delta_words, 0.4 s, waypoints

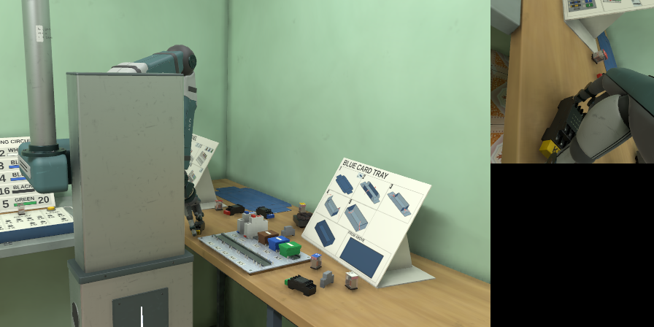R -152 535 1638, 27 96 3, 14 -7 99, 65, tips 15 -8 124, 15 101 125, 6 44 74. Base. Camera 556, 0 19 98, 100 -2 0

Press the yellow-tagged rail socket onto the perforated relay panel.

R right 0 tipaway 0 close 25t500510501i500490501m500500498 B500500500
